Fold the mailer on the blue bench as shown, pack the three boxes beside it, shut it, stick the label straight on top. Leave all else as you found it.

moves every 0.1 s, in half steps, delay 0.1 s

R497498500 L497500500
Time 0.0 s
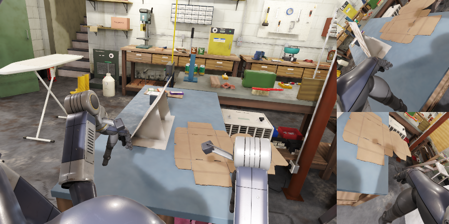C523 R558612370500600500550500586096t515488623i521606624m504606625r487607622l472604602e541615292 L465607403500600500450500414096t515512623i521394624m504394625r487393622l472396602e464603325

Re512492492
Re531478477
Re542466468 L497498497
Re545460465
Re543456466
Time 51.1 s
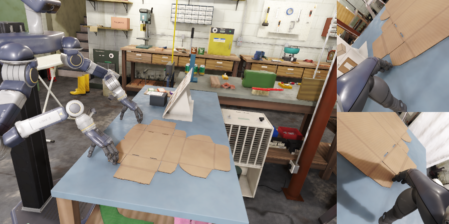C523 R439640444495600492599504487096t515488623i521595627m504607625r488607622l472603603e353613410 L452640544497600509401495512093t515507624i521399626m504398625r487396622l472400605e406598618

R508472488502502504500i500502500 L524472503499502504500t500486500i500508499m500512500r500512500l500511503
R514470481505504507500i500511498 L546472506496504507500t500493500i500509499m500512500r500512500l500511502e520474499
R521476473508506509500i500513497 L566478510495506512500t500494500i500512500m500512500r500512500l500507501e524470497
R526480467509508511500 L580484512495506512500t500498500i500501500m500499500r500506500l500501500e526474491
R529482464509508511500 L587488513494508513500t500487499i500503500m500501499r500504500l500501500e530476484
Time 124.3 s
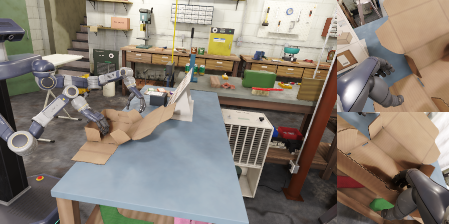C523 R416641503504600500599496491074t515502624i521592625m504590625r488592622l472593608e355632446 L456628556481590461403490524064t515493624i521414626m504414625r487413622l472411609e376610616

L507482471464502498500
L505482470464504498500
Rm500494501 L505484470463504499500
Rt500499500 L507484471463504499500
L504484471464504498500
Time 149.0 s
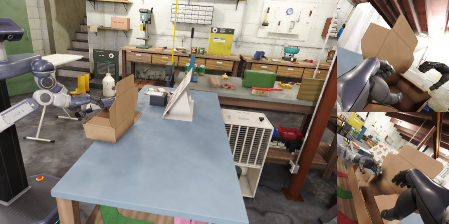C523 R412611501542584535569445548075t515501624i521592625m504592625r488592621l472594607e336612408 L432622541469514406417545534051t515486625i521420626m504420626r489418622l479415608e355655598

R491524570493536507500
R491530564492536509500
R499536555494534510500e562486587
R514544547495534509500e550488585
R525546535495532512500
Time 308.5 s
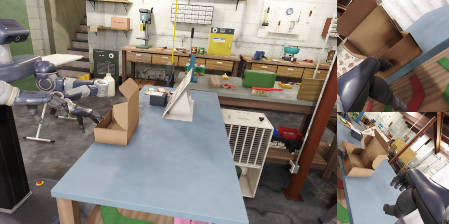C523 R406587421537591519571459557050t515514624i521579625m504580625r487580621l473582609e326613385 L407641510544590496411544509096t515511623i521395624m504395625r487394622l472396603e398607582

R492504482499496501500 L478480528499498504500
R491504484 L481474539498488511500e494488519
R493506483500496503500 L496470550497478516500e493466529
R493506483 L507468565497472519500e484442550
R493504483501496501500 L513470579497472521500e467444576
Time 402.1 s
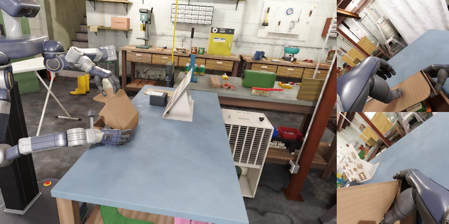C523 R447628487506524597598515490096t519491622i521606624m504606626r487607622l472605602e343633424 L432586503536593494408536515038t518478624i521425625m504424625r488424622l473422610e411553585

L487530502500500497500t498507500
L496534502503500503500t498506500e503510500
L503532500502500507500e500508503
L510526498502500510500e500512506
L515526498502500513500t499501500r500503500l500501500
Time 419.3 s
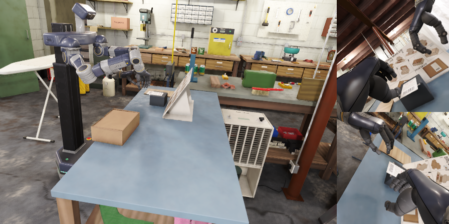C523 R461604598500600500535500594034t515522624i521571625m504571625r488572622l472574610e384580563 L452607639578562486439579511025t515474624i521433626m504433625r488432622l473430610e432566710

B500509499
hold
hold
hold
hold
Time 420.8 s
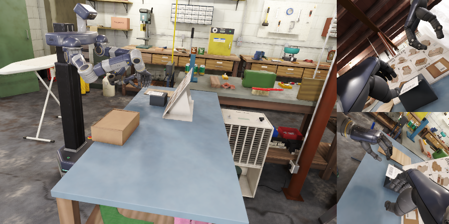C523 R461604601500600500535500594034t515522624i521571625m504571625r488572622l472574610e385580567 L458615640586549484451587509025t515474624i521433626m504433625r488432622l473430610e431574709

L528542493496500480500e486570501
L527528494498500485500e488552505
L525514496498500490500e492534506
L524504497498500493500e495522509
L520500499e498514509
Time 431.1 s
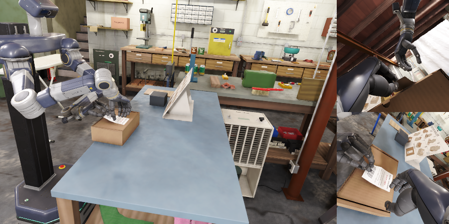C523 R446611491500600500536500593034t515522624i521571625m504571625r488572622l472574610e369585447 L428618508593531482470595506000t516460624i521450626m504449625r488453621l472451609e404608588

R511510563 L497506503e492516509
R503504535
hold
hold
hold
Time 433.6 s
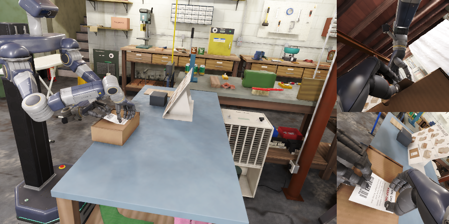C523 R449622505500600500536500593034t515522625i521572625m504571625r488572622l472574610e373591453 L427618508593531482469595506010t516468625i521442627m504442625r488445621l472442610e400615591

Rm500502501 L480496504t499510499i500494499e489514506
Rt499501500m500503501 L472496504500502500500t498508500r500498500l500498500e486518506
L466496505t498507500e481524507
Rt496501500i500499500 L463498505e475526507
L465498506e476524506
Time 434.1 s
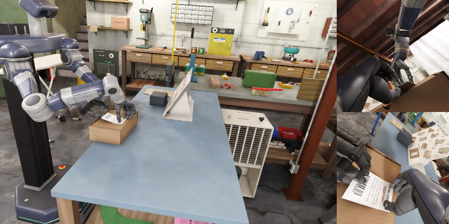C523 R448622505500600500536500593034t519523625i521572625m504572625r488572622l472574610e373591453 L424617509593531482470595506026t516476624i521434625m504435625r488434622l472433610e396619593

Rt495500500 L471498506e483518504
Rt494500500 L479498503t499502499e489510501
Rt494500500
Rt496499500 Lt499501500
Ri500501500m500501501 L499502501t499500500
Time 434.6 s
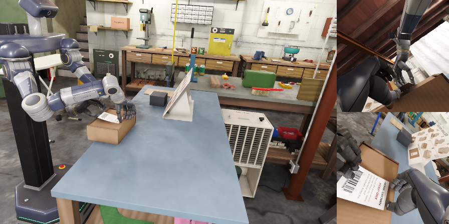C523 R449622505500600500536500593033t514524624i521571625m504572625r488572622l472574610e373591453 L419616510593531481470595506027t515477623i521434625m504435625r488434622l472433610e393623594

Rt499498500 Lt499499501
Lt500498501
L501502501t500498501
hold
Rt500498500 Lt500498500
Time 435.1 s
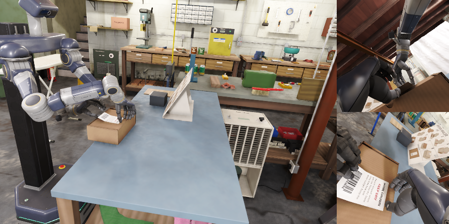C523 R449622505501600500536499593034t514523624i521572625m504572625r488572622l472574610e373591453 L419617510593531481470595506025t514475624i521434625m504435625r488434622l472433610e393623594

hold
Lt501498500
hold
Rt500498501
Rt501498501 L496496502e493508502
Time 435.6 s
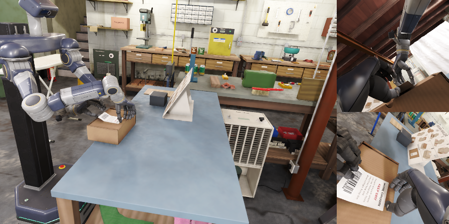C523 R449622505501600501536499593034t514523624i521571625m504571625r488572622l472574610e373591453 L419617510593531481470595506023t515473624i521434625m504435625r488434622l472433610e393623594

Rm501501501 L490494502e486512504
L483494504e483514504
Rt501497501m500501501 L478494504e483514504
L479498505t500498500e483514504
L489498503e487510502
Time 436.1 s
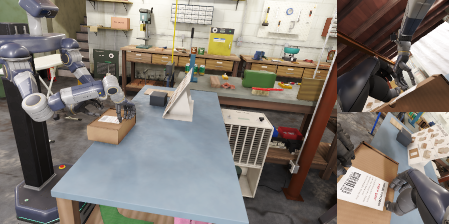C523 R449622505501600500536499593034t515523624i521572625m505571625r488572622l472574610e373591453 L416616510593531481470595506023t515473625i521434625m504435625r488434622l472433610e389626595

Lt500499500
L499500501
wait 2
Rt501496500
hold
Rt502496500m499501501 L497498500
Rm499502501
R497510497499502501500
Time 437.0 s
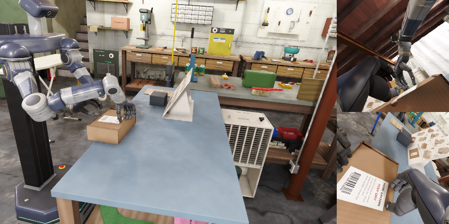C523 R449622505501600500536499593034t514522624i521572625m504571625r488572622l472574610e374591453 L414615511593531481470595506022t515472625i521434625m504435625r488434622l472433610e387627595

hold
hold
L486506501500500503500e483512501
Rt502498501 L473514500502500507500e467522500
L469530499502500513500
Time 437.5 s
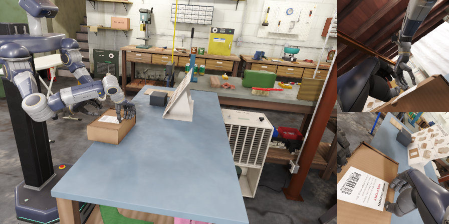C523 R449622505501600500536499593035t515521624i521572625m504571625r488572622l472574610e373591453 L413616510593532481469595506022t515472625i521434625m504435625r488434622l472433610e386628595

Rt501502500i500498500m500500501 L470546497502500515500
Rt501508499i500496500m500498500 L473556497504500517500
R499508499 L479556497504500517500
R499496499t500506499 L487546496502500515500
R497482497t500501500i500501500m500499500 L497534497502500510500
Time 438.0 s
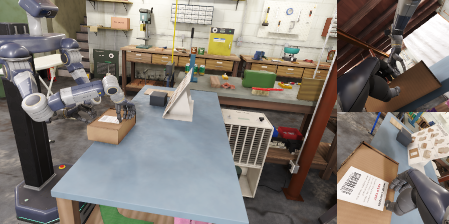C523 R449622505501600500536500593029t516526624i521569625m504571625r488572622l472574610e373591453 L405629510587545482456589509022t515472625i521434625m504435625r488434622l472433610e378633594

R499476499t499494501i500503500m500501500 L508520497502500507500
R499482501 L518510498500500503500
R497492503 L527504497
L530500497
R499498501 L532498497
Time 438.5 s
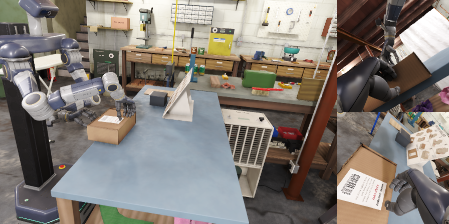C523 R449618505500600500537500593033t515523625i521571625m504571625r488572622l472574610e374589453 L409635508585550483451587510021t515472625i521435625m504435625r488434622l472433610e378633594

L531500495
L524500497m500499501
L514498499
Lm500498501
hold
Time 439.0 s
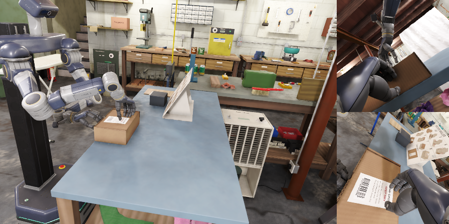C523 R449618505500600500537500593034t515522625i521571625m504571625r488572622l472574610e374589453 L416635507585550483451587510021t515472625i521435625m504436625r488434622l472433610e380632594

L499500501
hold
R500500503500498500500t500503500i500497500m500497500r500496500l500496500 Lm500498501
R502506507500494500500t501508499m500498500e507494504
R505514510500490500500t500503500m500497500l500498500 Lm500498500
R506518508500490500500t501508498i500497499l500499500
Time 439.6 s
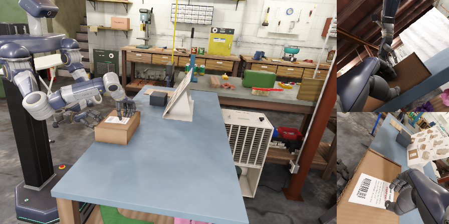C523 R449619505500600500535500594029t515525624i521569625m504569625r488569622l472571610e375589453 L416635507585550483451587510022t515472625i521434625m504435626r488434622l472433610e380632594

R502520507t500498500i500499500
R499514504
R499508501i500501501
R499504501
R497500500t499496501 Lm500501500
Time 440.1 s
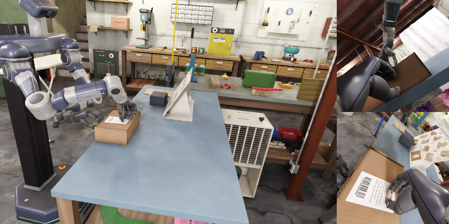C523 R450622506500600500530500595023t515528624i521566625m504567625r488568622l472570610e376590455 L416635507585550483451587510022t515472625i521434625m504433625r488434622l472433610e380632594

R487490502i500503500m500502501
R476482503 Lm500501500
R468488506t500501500i500501500
R466502508t500501500m500499500
R478514504i500499500
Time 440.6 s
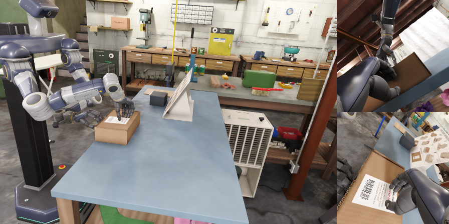C523 R446620507500600500530500595029t515525625i521569625m504569626r488568622l472570610e374590453 L416635507585550483451587510022t515472625i521434625m504435625r488434622l472433610e380632594

R490516502
R497512503
hold
R499502501m500501500
R496496502
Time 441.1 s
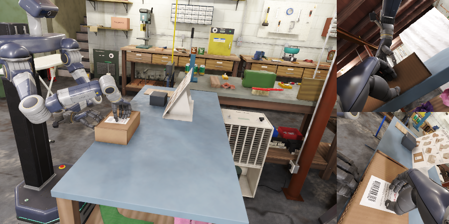C523 R443622507500600500531500595028t515525625i521568625m504567625r488568622l472570610e371593452 L416635507585550483451587510022t515472625i521434625m504435625r488434622l472433610e380632595

R485488502e494492492
R472482504
R466492508
R471506506
R483514504
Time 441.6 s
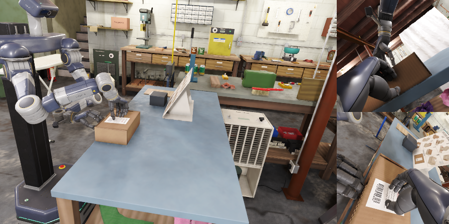C523 R438620508500600500531500595028t515526625i521568625m504568625r488568622l472570610e368593450 L416635507585550483451587510022t515472625i521434625m504435625r488434622l472433610e380632595

R495516503
R497510503
hold
R497498503
R495492503
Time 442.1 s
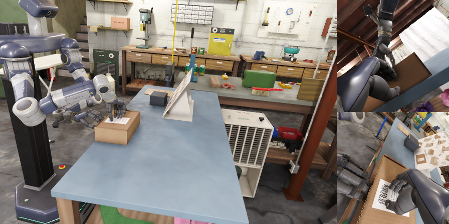C523 R436622508500600500531500595028t514525624i521568625m504568625r488568622l472570610e367595449 L416635507585550483451587510022t515472625i521434625m504435625r488434622l472433610e380632595

R482484505t501500500
R468482506
R468496506
R475512504e485506492
R487516502
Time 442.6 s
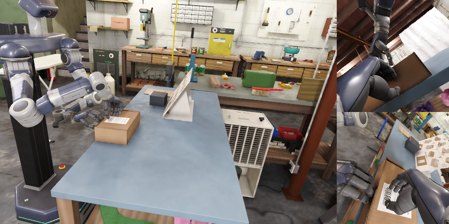C523 R431620509500600500531500595028t515526624i521568625m504568625r488568622l472570610e364596448 L416635507585550483451587510022t515472625i521434625m504435625r488434622l472433610e380632595

R496512502
R497506503
R497502503
R499492501
R500478500
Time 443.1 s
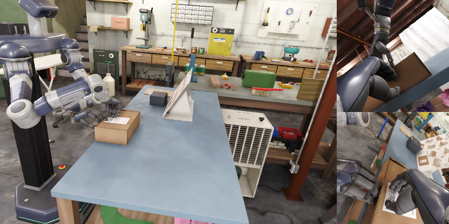C523 R429622509500600500531500595028t515525624i521568625m504568625r488568622l472570610e362596447 L416635507585550483451587510022t515472625i521434625m504435625r488434622l472433610e380632595

R498460487
R497450470
R494452444
R494458422e480474477
R495466428e483472480
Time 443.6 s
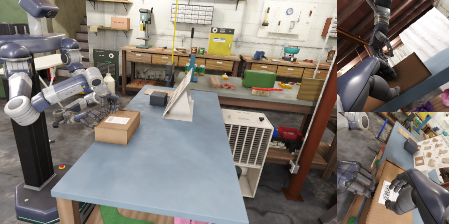C523 R429612501500600500531500595028t515525624i521568625m504568625r488568622l472570610e362592444 L416635507585550483451587510022t515472625i521434625m504435625r488434622l472433610e380632595

R495474445
R498486472
hold
hold
R497498503
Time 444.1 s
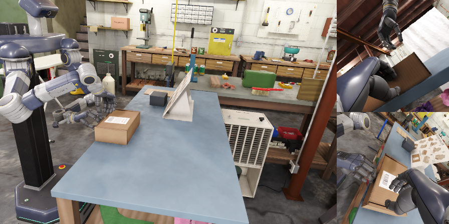C523 R429607489500600500531500595028t515525624i521568625m504568625r488568622l472570610e358588441 L416635507585550483451587510022t515472625i521434625m504435625r488434622l472433610e380632595

Rt500496500i500504500m500504500r500505500l500504500 L497498503t500504500i500496500m500495500r500496500l500495500
R501498499503506503500t500491500i500509500m500509500r500509500l500509500 L488492505t500512500i500489500m500488500r500489500l500488500
R507498495509514508500 L478486510497500503500t500511500
R509496492513522512500 L469470510492502509500m500493500e500500500
R511494491515526513500 L468454509488502516500r500497500
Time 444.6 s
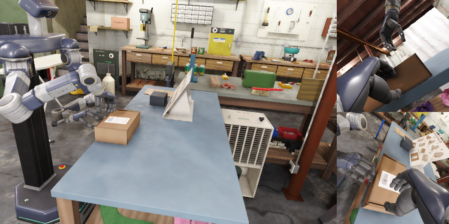C523 R429607488497600503535498594042t515519624i521575625m504575625r488576622l472578610e358588441 L414633507584551482450586509040t515481625i521426625m504425625r488425622l472423610e379632595

R511494491516528515500 L482444505484504521500
R512496489516528515500 L504440504483504522500
R512496489516528515500 L532438507482504524500
R512496489516528515500 L550442510482504524500
R512496489516528515500 L565448518482504524500
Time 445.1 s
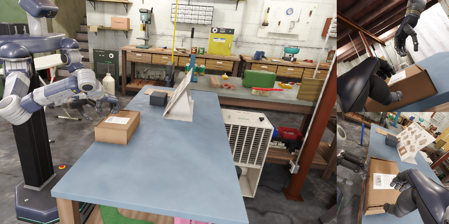C523 R432606485486597521559491580045t515517624i521577625m504577625r488577622l472579610e357590441 L412619508572563471434575499044t515483625i521424625m504423625r488423622l472421610e381631595

R511496491516528515500e493502496 L574456523482504524500e524488521
R509496490514528515500 L577462531483504522500e523490528
R509496490514528515500 L577470540483504522500e516494533
R509494490516528515500 L576476547482504524500e511498536
R509494490516528515500 L574482552482504524500e506498538
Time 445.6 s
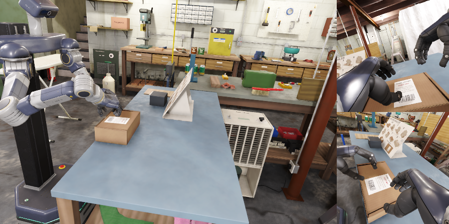C523 R436605483481590540580490559045t515517624i521577625m504577625r488577622l472579610e355592441 L432608514555572457418557491044t515483625i521424625m504423625r488423622l472421610e386629601

R509496490516528515500 L570486557482502524500e504500541
R509498490516528515500 L566490561482502524500e502498540
R509498490516528515500 L560494567482504524500e498500541
R508496491516528515500 L556496572482504524500e498500541
R508496491515528513500 L551498575482504524500e498498538
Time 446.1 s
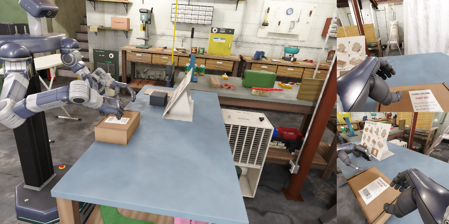C523 R439604480482578560594495534045t515517624i521577625m504577625r488577622l472579610e352594440 L451605530536574443407535486045t515483625i521423625m504423625r488423622l472421610e387629612

R508496491515528513500 L547500577482504524500e499496537
R508496491516528515500 L541502577482504524500e499494537
R508496491516528515500 L536502580482504524500
R509498490516528515500 L533502583482504524500
R509498490516528515500 L530500583482504524500
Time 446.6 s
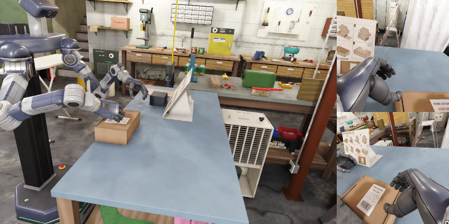C523 R442602477491566575600506507045t515517624i521577625m504577625r488577622l472579610e348597440 L464605550517568429401510486045t515483625i521423625m504423625r488423622l472421610e386628622

R508496491516528515500 L525500584482504527500
R507496493516528515500 L520500585482504527500
R506496490516528515500 L516496587482504524500
R506496490516528515500 L515494588482504524500
R507496493516528515500 L511490590482504524500e513472536
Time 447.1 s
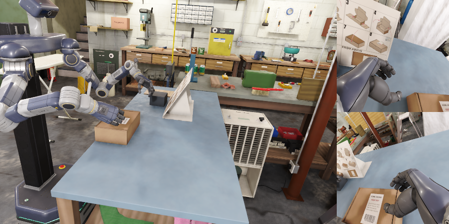C523 R445601474504552585596521483045t515517624i521577625m504577625r488577622l472579610e345599440 L470604574499556417402484491045t515483625i521423625m504423625r488423622l472421610e388624630

R507498493515528516500 L506486586483504522500
R504498493513524512500e491496495 L503486572486504519500
R503498494510516509500e494494495 L500488554490504515500
R500498497506508505500 L499492528495502509500
R500498500 L498496509
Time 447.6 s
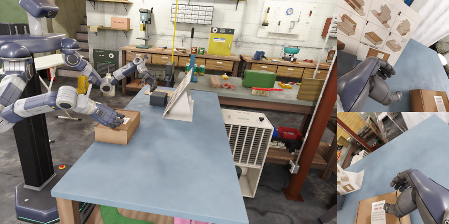C523 R448601472518542589586536465045t515517624i521577625m504577625r488577622l472579610e342599439 L472601594486542410407464498045t515483625i521423625m504423625r488423622l472421610e391618638

hold
hold
hold
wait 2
R497500497
hold
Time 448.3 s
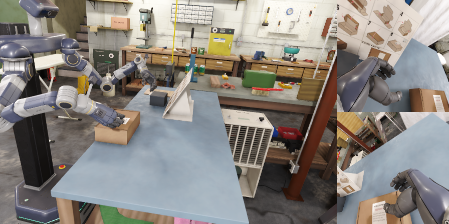C523 R448600472519541589586537465045t515517624i521577625m504577625r488577622l472579610e342599439 L472600595485541410407463499045t515483625i521423625m504423625r488423622l472421610e391617639

R497498500
hold
hold
B501503500
B503510501
L500500503 B506520502
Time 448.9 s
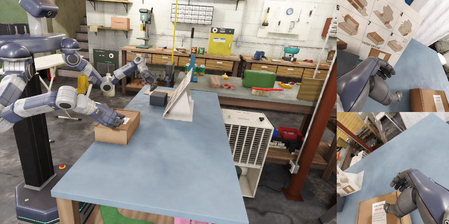C523 R448601472519541589586537465045t515517624i521577625m504577625r488577622l472579610e342599439 L472600596485541410407463499045t515483625i521423625m504423625r488423622l472421610e391617639

B509530503
B513539505
B515547506
B517554506
B518558506
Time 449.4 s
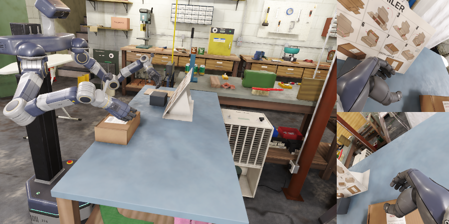C523 R460601494517541590586537466045t515517624i521577625m504577625r488577622l472579610e353599456 L482601618486541410407463497045t515483625i521423625m504423625r488423622l472421610e399617657

B519560507
B519562507
B519561507
B518559506
B517555506
